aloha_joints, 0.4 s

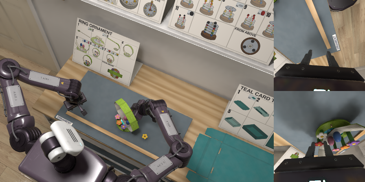R joints 70 28 -92 75 -48 14 44, 537 8 854, -1 62 -79, -100 -2 0, 29. L joints 117 49 -134 125 -70 -10 -140, 402 272 926, 13 22 -97, -86 50 -1, 50. Torso joints 758. Base. Camera -80 -370 2398, 43 23 -87, 46 -89 -1
[2.034, 0.847, -2.338, 2.175, -1.230, -0.178, -2.438, 0.45, 1.225, 0.493, -1.606, 1.309, -0.832, 0.241, 0.766, 0.26, 0.758, 0.000, 0.000, 0.000]

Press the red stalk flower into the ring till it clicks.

[2.034, 0.847, -2.338, 2.175, -1.230, -0.178, -2.438, 0.45, 1.220, 0.488, -1.609, 1.298, -0.827, 0.243, 0.761, 0.00, 0.758, 0.000, 0.000, 0.000]
